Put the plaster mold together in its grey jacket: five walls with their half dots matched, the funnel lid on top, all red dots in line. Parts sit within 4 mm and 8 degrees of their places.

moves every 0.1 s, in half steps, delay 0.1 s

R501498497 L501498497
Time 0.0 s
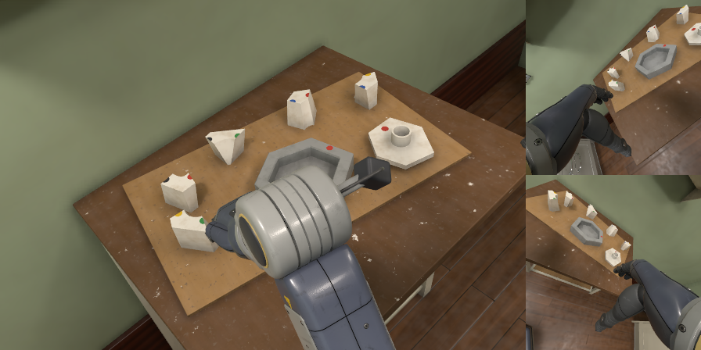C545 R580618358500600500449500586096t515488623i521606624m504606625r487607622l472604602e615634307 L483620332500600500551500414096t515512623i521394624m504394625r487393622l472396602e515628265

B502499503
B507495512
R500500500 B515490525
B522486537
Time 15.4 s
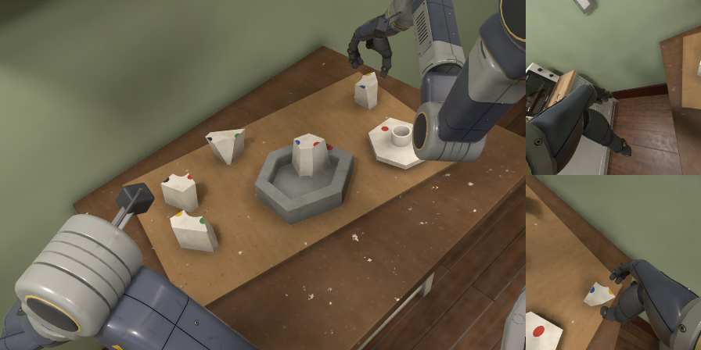C545 R537658480500600500431500573056t515511624i524583625m506583625r490540566l478539559e553631391 L430620310500600500594500467096t515512623i521394624m504394625r487393622l472396602e497628279

hold
R499512498
R499526498t500504500i500496500m500496500
R499536498501498502500t500505500i500495500m500495500
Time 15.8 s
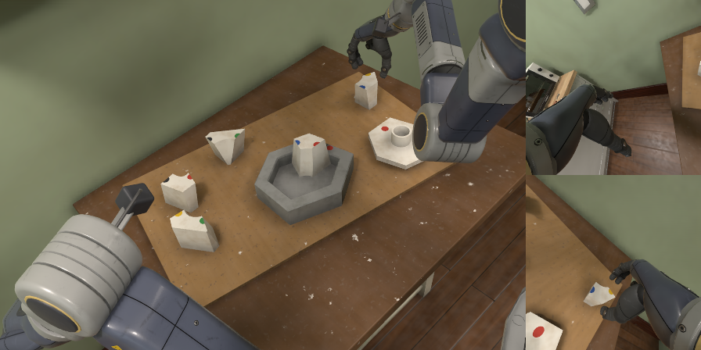C545 R536660480500600500431500573056t515511624i524583625m506583625r490540566l478539559e553632390 L430620310500600500594500467096t515512623i521394624m504394625r487393622l472396602e497628279

R499540498t500505500i500495500m500495500
R501532497500500500500t500504500i500495500m500495500
R502520496t500504500i500495500m500495500
R502508499t500504500i500495500m500495500
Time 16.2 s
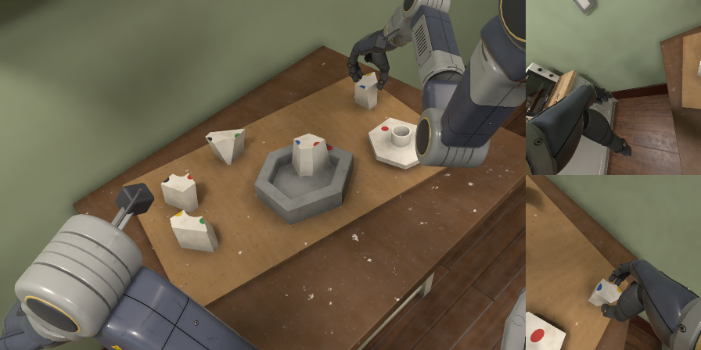C545 R536668480500600500431500572046t515516624i524577625m506577625r490540566l478539559e554632388 L430620310500600500594500467096t515512623i521394624m504394625r487393622l472396602e497628279

R501502497t500504500i500495500m500500499
Rt500499500i500495500m500501500
Ri500495500
Rt500502500i499499500m500498500
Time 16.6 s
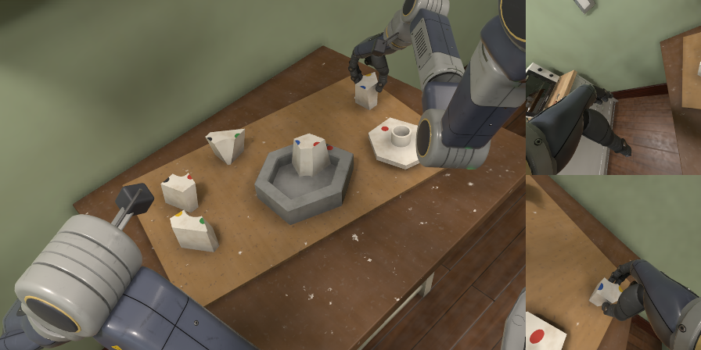C545 R536669480500600500431500572040t515519624i524572626m506576625r490540566l478539559e554632388 L430620310500600500594500467096t515512623i521394624m504394625r487393622l472396602e497628279

Rt500508499i499497499m500496499r500500498l501500499
Rt500509499i499497499m500496499r500500497l501500497
Rt500507499
Rt501508499i500496499r500500497
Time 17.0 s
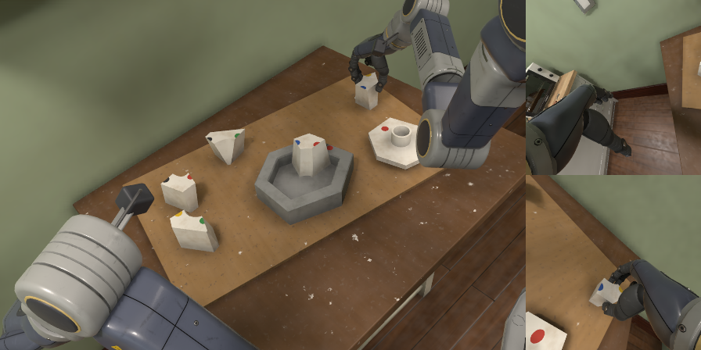C545 R536669480500600500431500572038t515520624i524571625m506574625r490540564l479539557e554633388 L430620310500600500594500467096t515512623i521394624m504394625r487393622l472396602e497628279

R502498499t501509498i500495499m500496499r500500497l501500498
Rt501510498l501501498
R502496499t500511498i499494499m500494499r500500497l500501498
R502494499l500500498
R502488499r500501497l500500498
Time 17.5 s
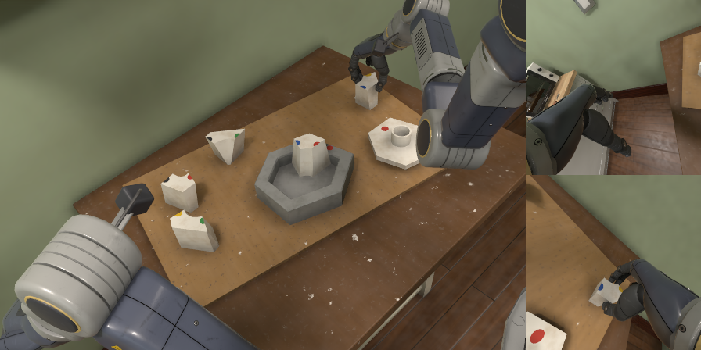C545 R536669480500600500431500572037t515520624i524570625m506574625r490540561l479540555e554632388 L430620310500600500594500467096t515512623i521394624m504394625r487393622l472396602e497628279

R501478497l500501498
R500454496t501511498r500501498l500501498
R499430494500496500500
R491418489500486500500t501513498i499494499m500494498r500501499l500501499
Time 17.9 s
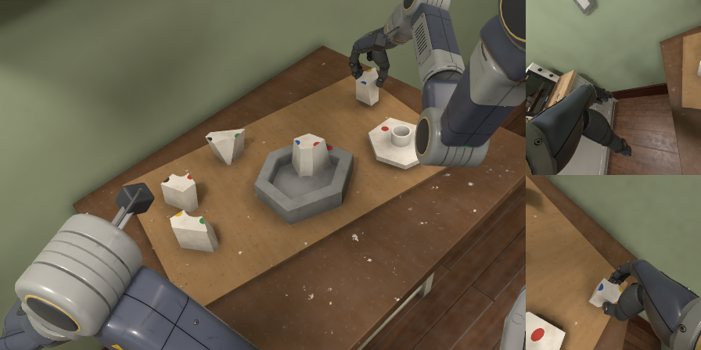C545 R536664480500600500431500572037t515520624i524570625m506574625r490541558l479541552e553632389 L430620310500600500594500467096t515512623i521394624m504394625r487393622l472396602e497628279

R484418480500474500500t502514498i499493499m500493498
R475434468500458500500
R467456459500446500500i499493498r499501499
R462476455498438501500t501514497
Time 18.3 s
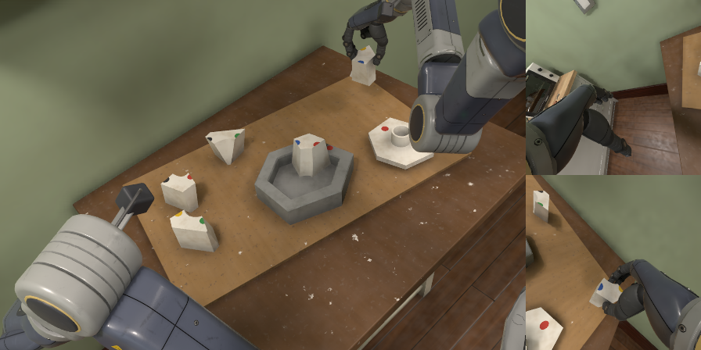C545 R532648476500600500418500557036t515520624i524570626m506574625r490542557l478542551e552629395 L430620310500600500594500467096t515512623i521394624m504394625r487393622l472396602e497628279

R461490453498436501500
R460498451500434500500
R460498451500434500500
R460498451498436501500
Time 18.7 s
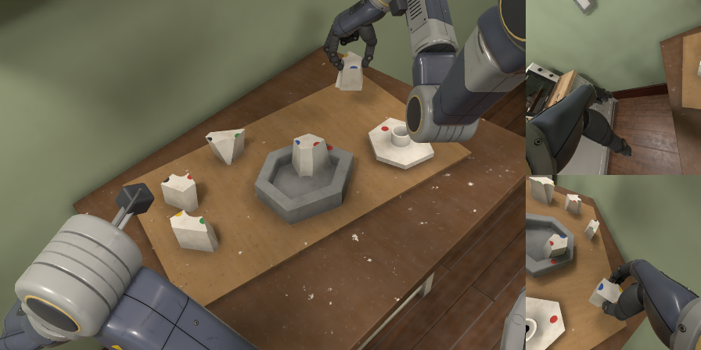C545 R523645466500600501401500512036t515521624i524570625m506574625r490542556l478542551e552628398 L430620310500600500594500467096t515512623i521394624m504394625r487393622l472396602e497628279

R460498451498436501500
R462498455498438501500
R463496457500440500500e513490522
R461496456500440500500e540488533
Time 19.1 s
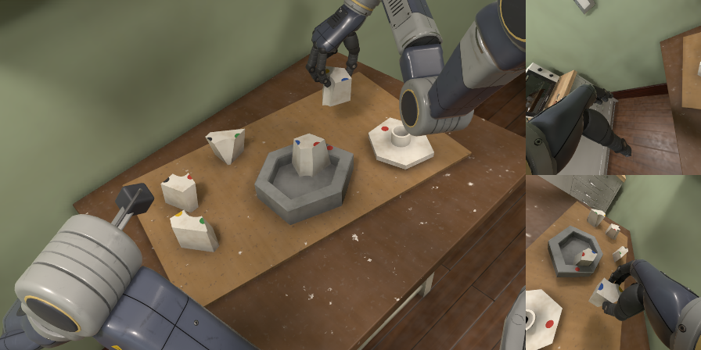C545 R514645456500600500407500463036t515521624i524570625m506574625r490542556l478542551e550625402 L430620310500600500594500467096t515512623i521394624m504394625r487393622l472396602e497628279

R461498453498438501500e545480541
R463498452498436501500e532472544
R462498450500436500500e519466545
R460498451500438500500e504462544
